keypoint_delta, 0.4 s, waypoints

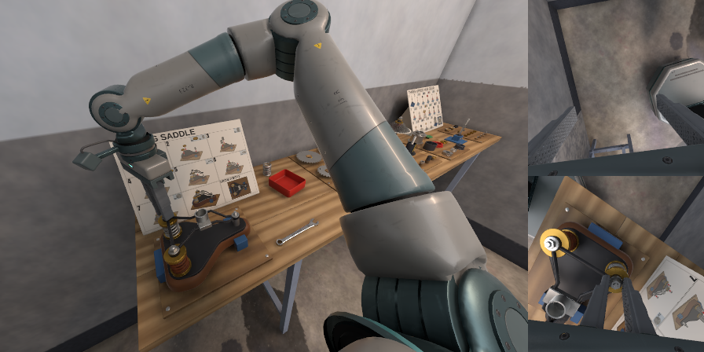R -255 352 346, 0 100 0, -82 0 58, 21. L -587 302 -130, 1 100 0, 87 -1 49, 128. Base. Head -38 35. Camera 488, 0 57 82, 100 0 0

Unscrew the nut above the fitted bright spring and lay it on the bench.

R500500501483500511517500487 L500500500 B500500500 E500500
